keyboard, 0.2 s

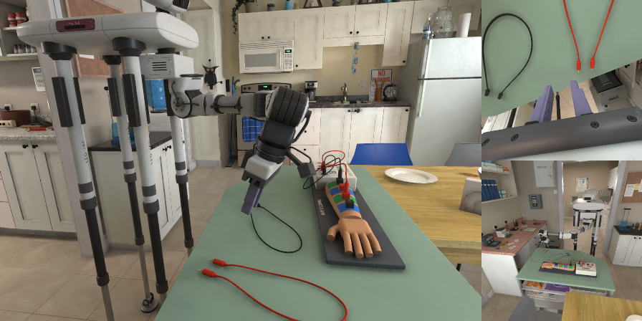R 13 257 554, -32 94 14, -40 0 -92, 29. Base. Camera 392, -1 27 96, 100 3 0

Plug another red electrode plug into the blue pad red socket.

> a24 f27 s22 i4 e3 j8
